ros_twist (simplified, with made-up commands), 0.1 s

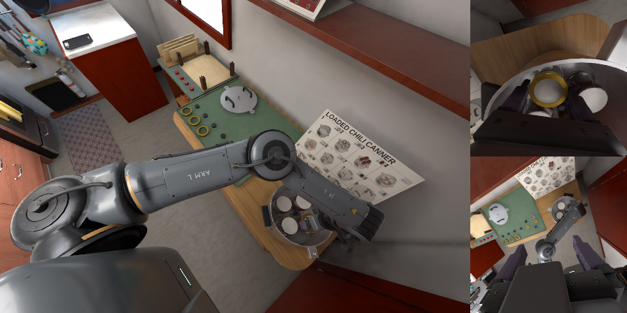R 450 -13 747, 16 11 -98, -31 -94 -16, 94. L 464 -130 103, 0 0 -100, -86 50 0, 71. Base. Head 47 63. Camera 203 46 791, 31 33 -89, 73 -68 0

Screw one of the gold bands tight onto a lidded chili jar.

right_twist: {linear: {x: 0.000, y: 0.000, z: 0.000}, angular: {x: 0.00, y: 0.00, z: 0.00}}
right_gripper: {position: 0.094}
left_twist: {linear: {x: -0.006, y: -0.005, z: -0.001}, angular: {x: 0.00, y: 0.00, z: -0.90}}
left_gripper: {position: 0.062}
cmd_vel: {linear: {x: 0.000, y: 0.000}, angular: {z: 0.00}}
head: {pan: 0.00, tilt: 0.00}
